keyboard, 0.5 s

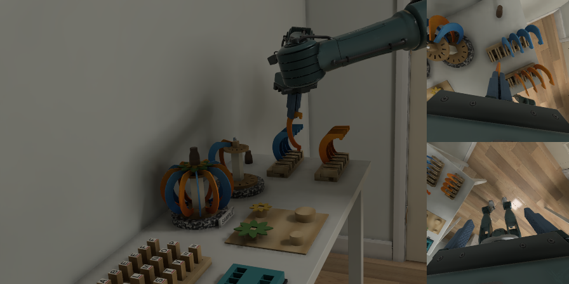R 601 112 1470, 0 100 0, 89 0 46, 110. L 192 329 1390, -10 97 21, 88 -1 47, 2. Base. Camera 518, -2 27 96, 100 8 0

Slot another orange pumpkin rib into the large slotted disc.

L> a85 r41 w2 i1 e35 x2
